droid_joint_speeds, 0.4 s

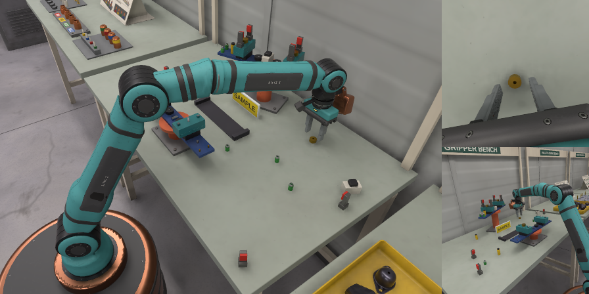R joints 10 26 73 0 82 -19, 898 -144 42, -1 0 -100, -15 99 0, 48. Base. Camera 221 -806 787, 32 67 -67, 90 -44 0

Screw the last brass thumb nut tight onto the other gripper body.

[0.00, 0.01, 0.08, 0.00, -0.09, 0.00, 0.57, 0.000, 0.000, 0.000]
